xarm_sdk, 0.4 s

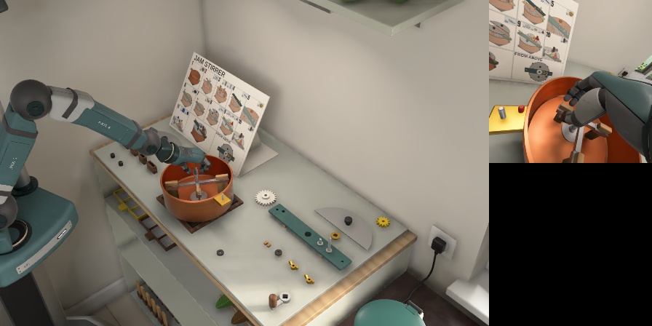R 347 516 114, -14 28 -95, 79 61 6, 24, tips 15 28 125, 24 66 125, 6 66 125. Base. Camera 1208 -564 1270, -41 65 -64, 86 50 -4
arm.set_servo_cartesian([346.6, 515.9, 113.7, 176.2, -17.5, 129.0])
arm.set_gripper_position(209)
arm.move_thumb(14.9, 27.6, 124.6)
arm.move_index(23.7, 66.2, 125.4)
arm.move_middle(5.8, 66.2, 124.9)
base.move(0.0, 0.0, 0.0)

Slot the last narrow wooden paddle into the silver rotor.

arm.set_servo_cartesian([346.8, 515.6, 139.5, 176.1, -13.3, 133.4])
arm.set_gripper_position(207)
arm.move_thumb(14.9, 27.8, 124.7)
arm.move_index(23.7, 66.0, 125.3)
arm.move_middle(5.8, 66.9, 125.0)
